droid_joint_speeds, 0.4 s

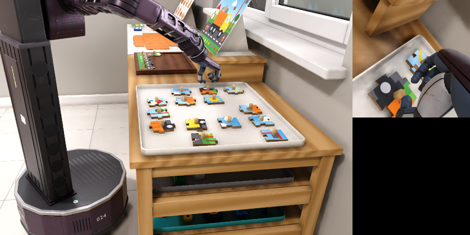R joints 58 102 -88 102 61 -29 45, 358 -528 779, 0 0 -100, 92 -39 0, 12, tips 15 22 91, 14 57 91, 6 36 62, -9 34 55, -18 33 50. Torso joints 557. Base. Camera -492 -1239 1161, 63 65 -43, 73 -69 2

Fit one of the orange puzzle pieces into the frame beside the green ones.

[-0.01, -0.04, -0.04, -0.05, -0.05, 0.05, 0.05, 0.86, 0.000, 0.003, 0.000, 0.000, 0.000, 0.000, 0.000, 0.000, 0.000, 0.000, 0.000, 0.000, 0.000, 0.000, 0.000, 0.000, 0.000, 0.000, 0.000]
